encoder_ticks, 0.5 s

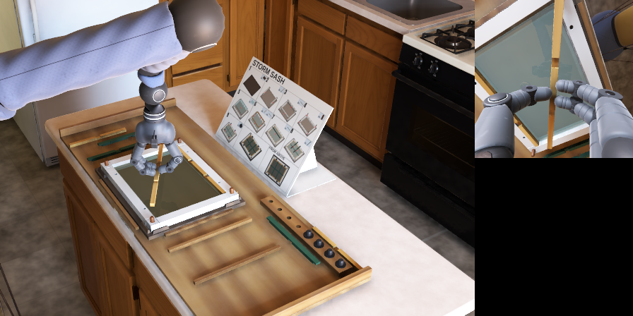R joints 110 27 -128 119 -57 4 30, 635 -114 94, -2 1 -100, -83 55 2, 4, tips 0 -15 159, 15 12 161, -15 12 161. Torso joints 836. Base. Camera -60 -1521 1150, 48 69 -54, 82 -57 1
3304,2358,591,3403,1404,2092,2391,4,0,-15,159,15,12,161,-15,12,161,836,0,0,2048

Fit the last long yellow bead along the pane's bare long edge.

3269,2349,618,3435,1384,2057,2215,0,0,-7,154,15,6,157,-15,6,157,837,0,0,2048
